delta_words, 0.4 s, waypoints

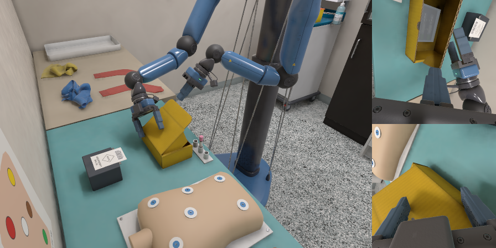R -141 608 800, 34 70 -62, -82 54 17, 94. L -20 513 911, -62 74 -26, -62 -66 -42, 0. Base. Camera 706, 0 58 81, 100 0 0

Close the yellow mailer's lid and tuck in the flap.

R up 1 tipaway 0 close 1 L left 10 up 4 away 5 tipnear 4 cw 5 tipright 4 B499500500
